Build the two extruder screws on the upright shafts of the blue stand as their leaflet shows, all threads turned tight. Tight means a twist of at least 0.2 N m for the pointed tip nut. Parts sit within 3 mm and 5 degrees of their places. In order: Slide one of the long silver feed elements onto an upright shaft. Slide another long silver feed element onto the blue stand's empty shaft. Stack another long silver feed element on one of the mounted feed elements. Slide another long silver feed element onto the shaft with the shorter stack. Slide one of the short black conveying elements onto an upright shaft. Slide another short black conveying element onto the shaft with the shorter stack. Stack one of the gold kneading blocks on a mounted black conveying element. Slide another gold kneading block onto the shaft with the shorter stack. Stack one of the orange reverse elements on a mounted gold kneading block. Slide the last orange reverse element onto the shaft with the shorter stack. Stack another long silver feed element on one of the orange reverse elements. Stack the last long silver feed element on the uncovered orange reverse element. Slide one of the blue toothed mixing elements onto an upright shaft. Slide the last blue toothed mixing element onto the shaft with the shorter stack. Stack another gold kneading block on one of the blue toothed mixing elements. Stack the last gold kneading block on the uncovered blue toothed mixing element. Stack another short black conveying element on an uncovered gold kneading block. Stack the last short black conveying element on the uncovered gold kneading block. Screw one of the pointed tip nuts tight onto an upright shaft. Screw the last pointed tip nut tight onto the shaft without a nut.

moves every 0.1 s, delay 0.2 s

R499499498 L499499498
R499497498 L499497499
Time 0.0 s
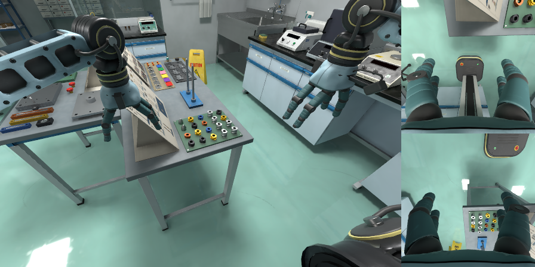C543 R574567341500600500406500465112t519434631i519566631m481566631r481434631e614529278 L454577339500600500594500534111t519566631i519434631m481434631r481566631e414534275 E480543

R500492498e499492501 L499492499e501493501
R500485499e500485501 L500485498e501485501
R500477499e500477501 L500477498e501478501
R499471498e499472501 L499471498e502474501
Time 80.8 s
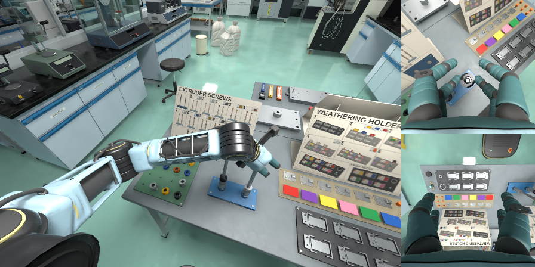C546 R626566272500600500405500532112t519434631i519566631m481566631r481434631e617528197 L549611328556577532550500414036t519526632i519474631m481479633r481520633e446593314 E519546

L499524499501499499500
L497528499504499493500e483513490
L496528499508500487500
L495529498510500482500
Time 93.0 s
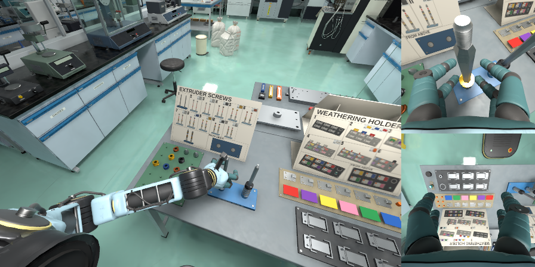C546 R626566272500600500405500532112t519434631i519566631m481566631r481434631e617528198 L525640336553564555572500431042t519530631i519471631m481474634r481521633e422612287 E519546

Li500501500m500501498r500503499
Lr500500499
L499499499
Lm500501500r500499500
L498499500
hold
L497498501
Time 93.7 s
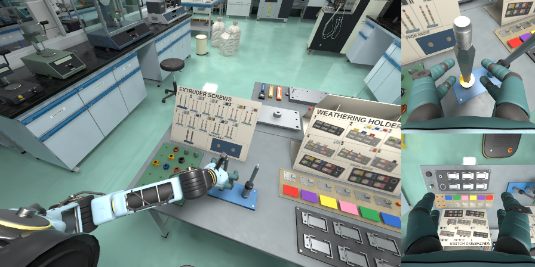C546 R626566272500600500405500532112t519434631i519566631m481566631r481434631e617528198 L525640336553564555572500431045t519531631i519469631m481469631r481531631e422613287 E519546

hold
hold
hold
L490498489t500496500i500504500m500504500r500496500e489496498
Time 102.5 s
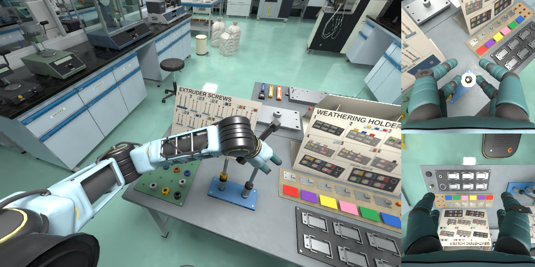C546 R626566272500600500405500532112t519434631i519566631m481566631r481434631e617528197 L549606328555577533551500414036t519526631i519474631m481481633r481521633e448594313 E519546

L498513499
L498513500500499500500
L499513499500497500500
L499518499
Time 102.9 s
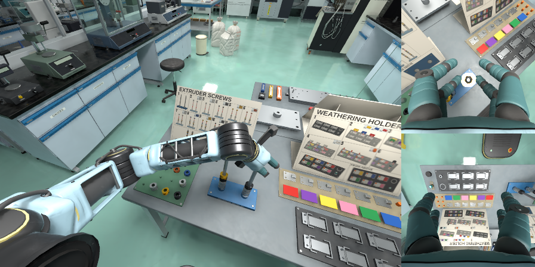C546 R626566272500600500405500532112t519434631i519566631m481566631r481434631e617528197 L549611328555577533551500414036t519526631i519474631m481481633r481521633e447596312 E519546

L499524499501499499500
L497528499505499493500e482513489
L496529498508500487500
L495529498508500487500
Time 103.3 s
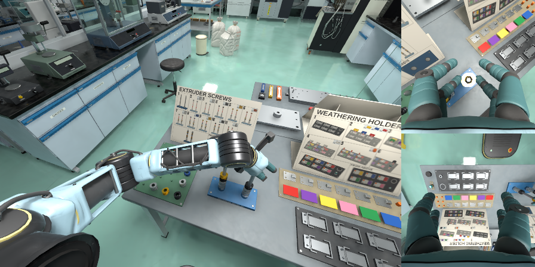C546 R626566272500600500405500532112t519434631i519566631m481566631r481434631e617528197 L549617328554577534553500415036t519526631i519474631m481481633r481522633e446599310 E519546

L496529498505500492500
L498529499503500496500
L499529499
L499525499
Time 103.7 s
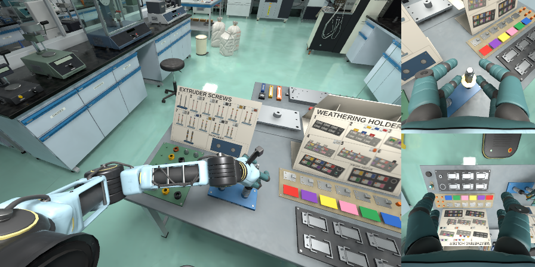C546 R626566272500600500405500532112t519434631i519566631m481566631r481434631e617528198 L548628328564565541554500416036t519526631i519474631m481481633r481522633e438605304 E519546

L499520500e499503497
L499513499
L499508500
hold
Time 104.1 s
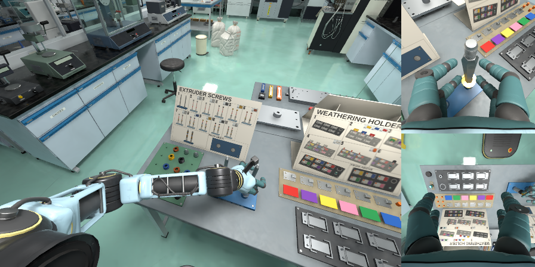C546 R626566272500600500405500532112t519434631i519566631m481566631r481434631e617528198 L548638328565564541554500416036t519526631i519474631m481481633r481522633e436608301 E519546

hold
hold
L499499499m500506499r500495499
Lm500499500r500499500
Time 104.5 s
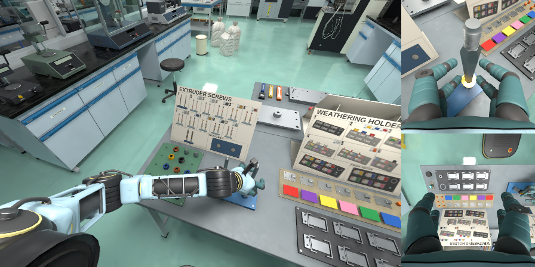C546 R626566272500600500405500532112t519434631i519566631m481566631r481434631e617528198 L548639328565564541554500416036t519526631i519474631m481481633r481522633e436608301 E519546

L499498500t500502500i500498500m500498500r500502500
Lt500505500i500495500m500496499r500504499
Lt500507500i500493500m500488498r500513498
Lt500502500i500497500r500510498
Lm500492499r500505499
L497499498t500495500i500505500m500502499r500495499
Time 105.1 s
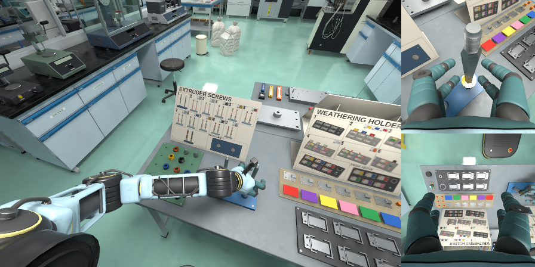C546 R626566272500600500405500532112t519434631i519566631m481566631r481434631e617528198 L548639328565564541554500416046t519532631i519469631m481473632r481530632e436607301 E519546

L487498490499499501500t500494498i500510498m500513497r500488497
L475497482498497501500t500497500i500504500m500504500r500495500
L458497474497494502500t500492498i500512497m500511497r500489497
L445498473497493503500t500500501i500498501m500497501r500502501e457496485
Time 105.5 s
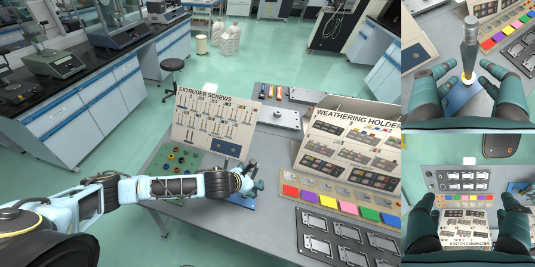C546 R626566272500600500405500532112t519434631i519566631m481566631r481434631e617528197 L545639326564565541554500416036t519527630i519474630m481476630r481526630e435608300 E519546

L436503485497492504500i500497501e450487487
L434509504496491505500e448479491
L437514523496491505500e453473494
L441517535496491505500e459471496
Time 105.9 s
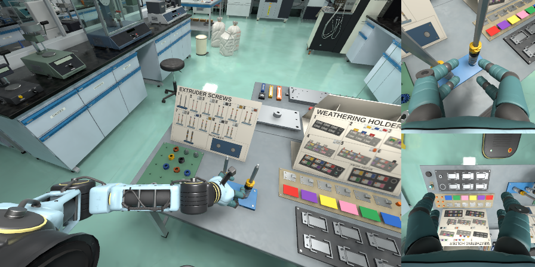C546 R626566272500600500405500532112t519434631i519566631m481566631r481434631e617528198 L526639319558569544561499421034t519526631i519475631m481475631r481525631e420606295 E519546

L444518542496491504500e466470498
L446519545496491504500e473472499
L447518547496491504500e479474500
L448518548497491505500e484478501
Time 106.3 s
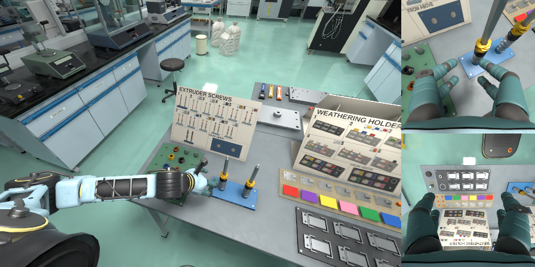C546 R626566272500600500405500532112t519434631i519566631m481566631r481434631e617528198 L505645332549574546570498428036t519526631i519474631m481474631r481527631e404596293 E519546

L448518547497491505500e488481502
L450518546497491504500
L458516538497492503500
L468514529498494503500
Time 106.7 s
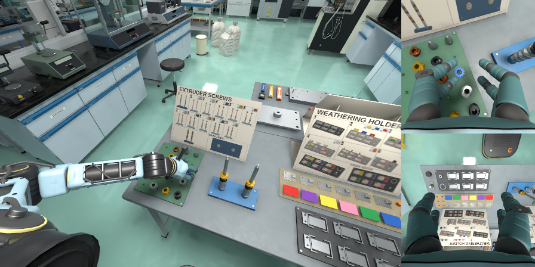C546 R626566272500600500405500532112t519434631i519566631m481566631r481434631e617528198 L486652350540579547577499437036t519526631i519474631m481474631r481527631e398587293 E519546

L480509517
L490505508
L496502502
hold
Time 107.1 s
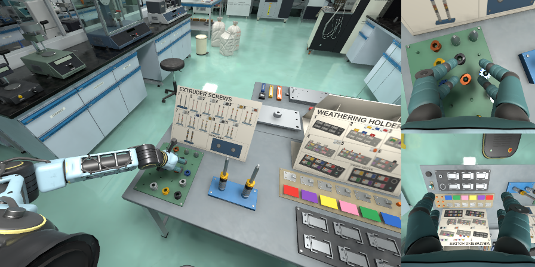C546 R626566272500600500405500532112t519434631i519566631m481566631r481434631e617528197 L475657360534581548581500442036t519526631i519474631m481474631r481527631e397585294 E519546

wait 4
L500500499
hold
hold
hold
L500509499
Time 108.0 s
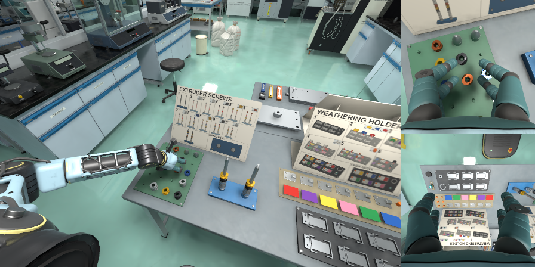C546 R626566272500600500405500532112t519434631i519566631m481566631r481434631e617528198 L475658360534581548581500442036t519526631i519474631m481474631r481527631e397585294 E519546

L500519499
L499523499
L500520499
L499514499
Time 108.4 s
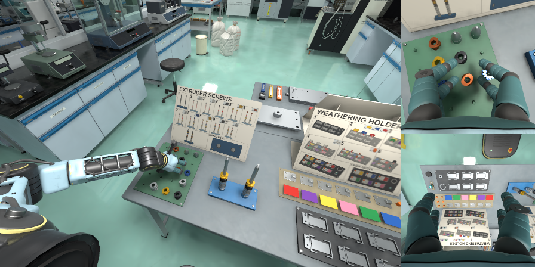C546 R626566272500600500405500532112t519434631i519566631m481566631r481434631e617528198 L475662360534581548581500442036t519526631i519474631m481474631r481527631e398587294 E519546

L499508499
L499503499
hold
hold
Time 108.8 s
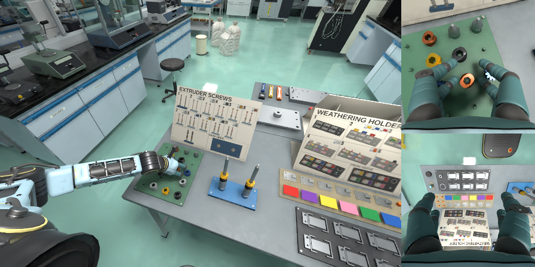C546 R626566272500600500405500532112t519434631i519566631m481566631r481434631e617528198 L475667360534581548581500442036t519526631i519474631m481474631r481527631e399590293 E519546

Lm500508500r500492500
hold
Lm500508500r500492500
Lm500508500r500492500
Lm500508500r500491500
